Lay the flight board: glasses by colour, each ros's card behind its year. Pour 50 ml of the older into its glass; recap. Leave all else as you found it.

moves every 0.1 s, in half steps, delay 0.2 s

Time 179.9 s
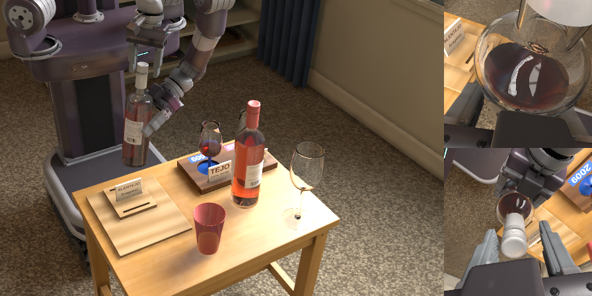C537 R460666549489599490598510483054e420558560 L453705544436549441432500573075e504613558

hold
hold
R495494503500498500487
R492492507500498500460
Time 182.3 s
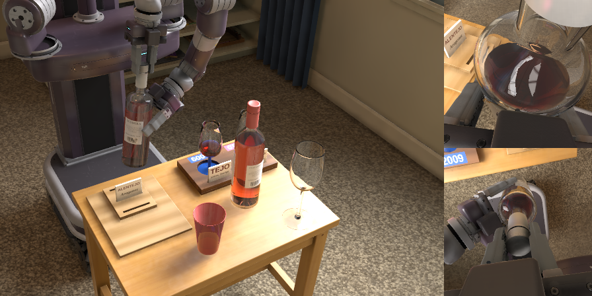C537 R458665550488599490407485465030e418558560 L453705544436548440432502573075e504613559

R500500503488602486500
R499500502488602486500
R499500502488602486500
R499500502487602487500
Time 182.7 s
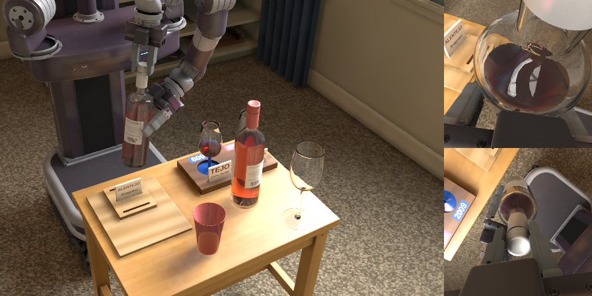C537 R459666550488599489406492533030e418558560 L453705544436548440432502573075e504613559

R499500502487602487500
R500500500489594488512
R500498500492558491500
R499496502497514498500
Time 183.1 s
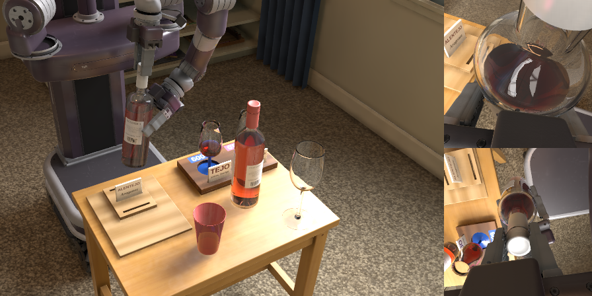C537 R458666550488599490465505593033e418559560 L453705544436548440432501573075e504613559

R498496503502464504500
R499498502507426508500
R497498500510410510500
R497498500511406512500
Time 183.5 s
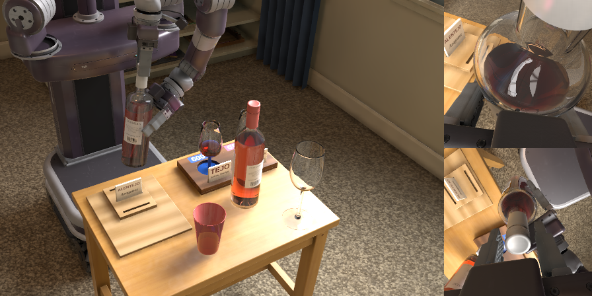C537 R459665550489599489469507595042e418558560 L453705544436549440432501573075e504613559

R499498502510408510500
R499498502511408509500
R499498502511408509500
R499498502510408510500 L499494502499500502500
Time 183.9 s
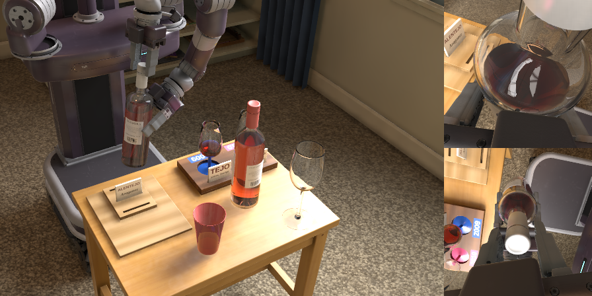C537 R459665550489599489415496553042e418558560 L453705544436549440432501573075e504613559

R499500502510408510500
R499500502510408510500
R497498500510408510500
R497498500510408510500
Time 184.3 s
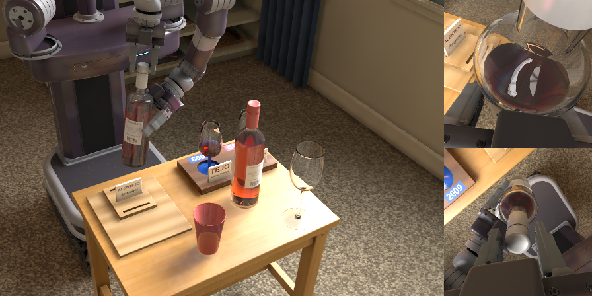C537 R459666550489599490404487475042e418558560 L453705544436549440432501573075e504613559

R497498500510408510500
R499498502510414510500
R499498502505446507500
hold
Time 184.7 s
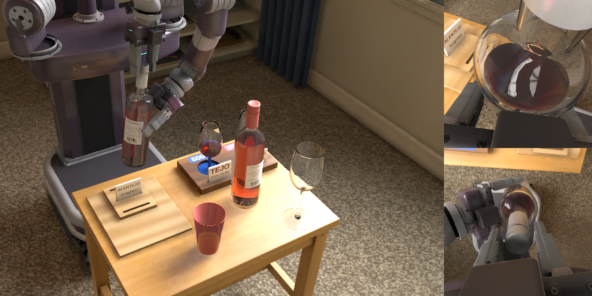C537 R459665550489599490444485418042e418558560 L453705544436549440432501573075e504613559

hold
R499500502500500500460
R499500502500500500460
R497498500500502500460
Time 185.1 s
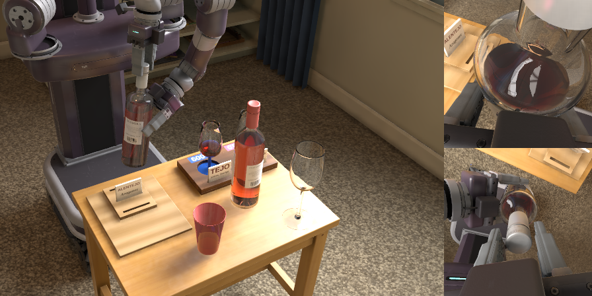C537 R459665550489599489458486410042e418558560 L453705544436549440432501573075e504613559

hold
R499498502498506499500
R499498502495538496500
R499498502492574491500
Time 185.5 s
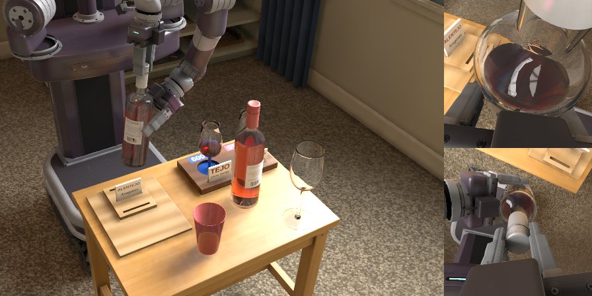C537 R459666550489599490458486410030e418558560 L453705544436549440432501573075e504613559

R499498502490590490500
R499498502490592490500
R499498502489592488500
R499498502489594488500
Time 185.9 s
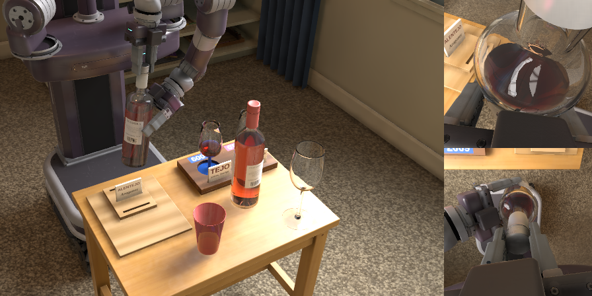C537 R459666550488599489416485448030e418558560 L453705544436549441432500573075e504613559

R498498503492592488500
R499498502492592488500
R499498502490592490500 L497496500499500502500
R499498502489592488500
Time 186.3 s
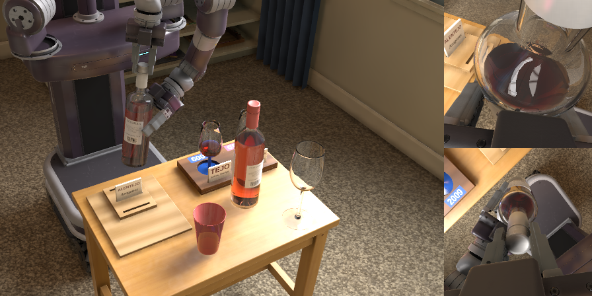C537 R459666550489599489402490516030e418559560 L453705544436549440432501573075e504613559

R499498502490592487500
R499498502490594487500
R499498502490594487500
R499498502490588490500
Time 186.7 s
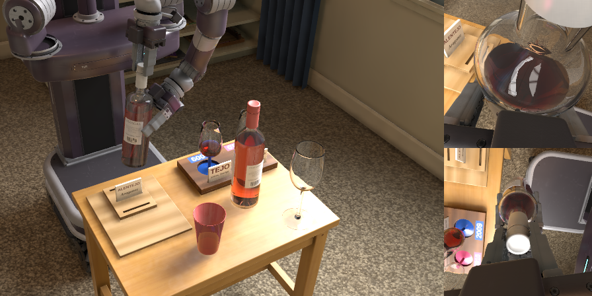C537 R458666550488599489435501576030e418559560 L453705544435548441433501574075e504613559

R499498502492556494500
R499498502497522498500 L500498500
L502494501
L502494501500496500490
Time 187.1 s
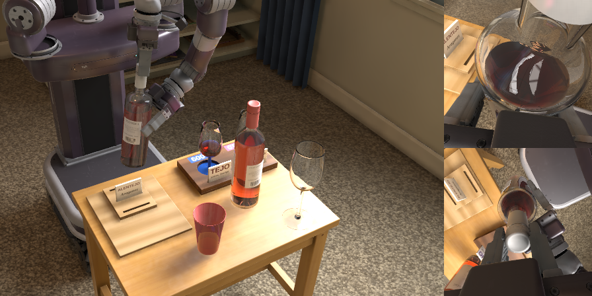C537 R459666550489599489478508597030e418559560 L453705544435548441434501575074e504613559

L500494500499496502500
hold
R497498500500504500516
hold
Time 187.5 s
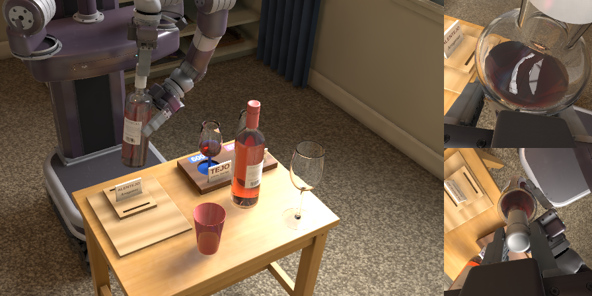C537 R459666550489599489480508598030e417559560 L453705544435548441433502575074e504613559

hold
R499498502
R499494502500500500509
R497478500500490500500
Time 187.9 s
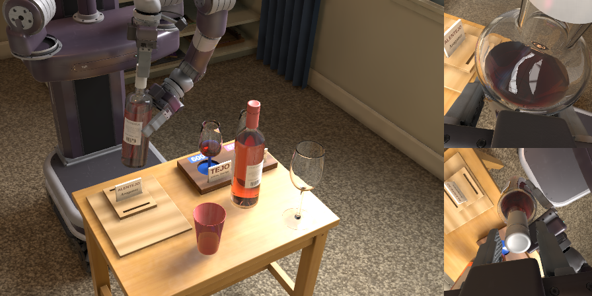C537 R458666550489599490481508598046e417559560 L453705544436548440432501573074e504613559

R494460498502480501525
R488456496502472504500
R485464493503470505507
R483476492503472502500
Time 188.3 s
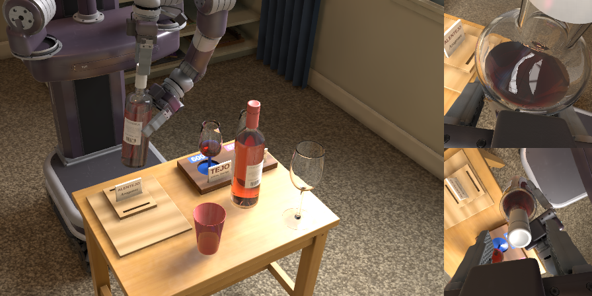C537 R458661550489599489474508596080e414557560 L453705544436548440432501573074e504613559

R482490491503476502507
R475500480500472503500
R466510465499464502500 L499492502500500500500
R455526444498454499500 L496482499505496497500
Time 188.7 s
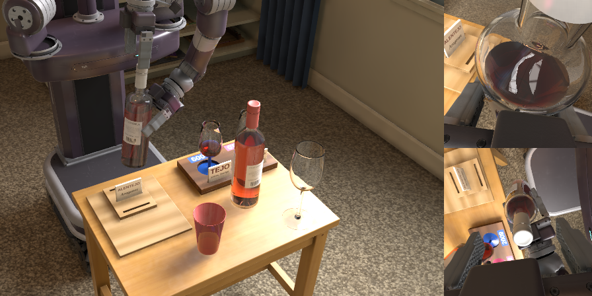C537 R455656548489599490454504589094e408555560 L453705544436548440432501573074e504613559

R445542425498448496500 L491466495512492492500
R438550414498444496500 L490444487516488487500
R438552412497440495500 L492426475516480487500
R439550416497442495500 L508418458508468493500
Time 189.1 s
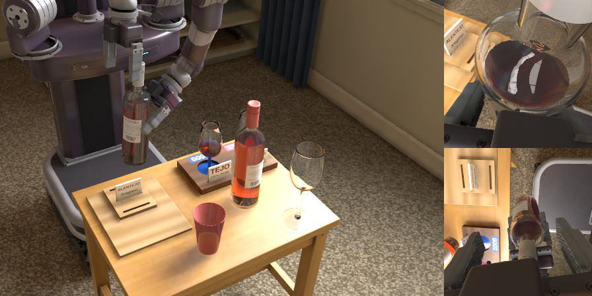C537 R444664533496599487423505564094e403555556 L452701543442556442429499570074e494600558

R443546424495446496500 L531420443500458500500
R453538434495454496500 L557436433497452500500
R461530446497464498500 L576454428497450500500
R471520459497474498500e499510463 L587470426496452502500
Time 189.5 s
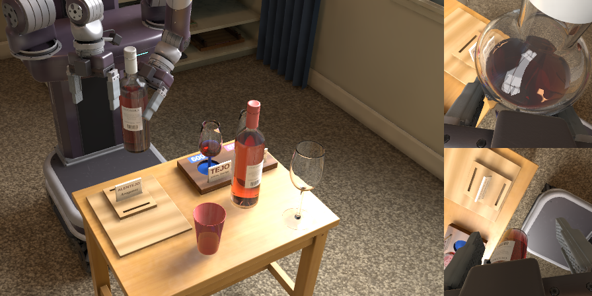C537 R433674517505599486405509531094e404557549 L454686535458563435415499553074e482582563

R480512474496484499500e493510479 L593478426496452499500
R488504486497492500500e495506493 L594480427497450498500
Re498502499 L592476427497450500500
L590474426497450500500
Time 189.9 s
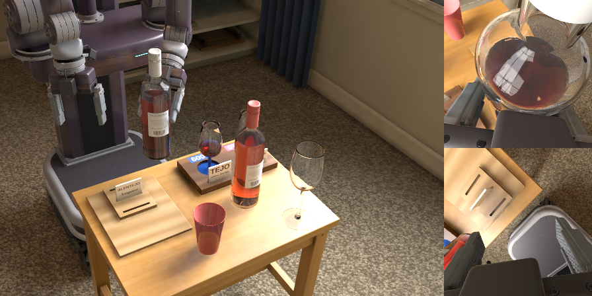C537 R426679508510599486401511509094e404559540 L475680517489563423401499514074e480575567

L588470425496452499500
L586466425496452499500
L584462424496450499500
L576460425496450499500
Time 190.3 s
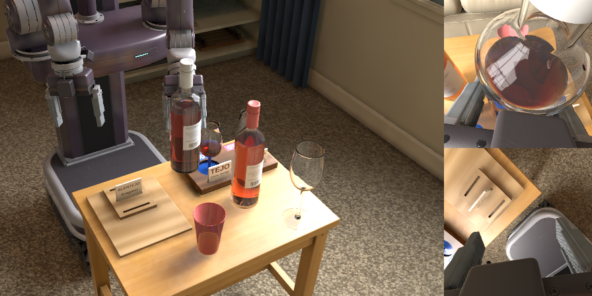C537 R426679508510599486401511508094e404559540 L495677500517563425403499477074e479575565

L571456424494450498500
L569458427494450498500
L566466430496450499500
L563480438494450498500
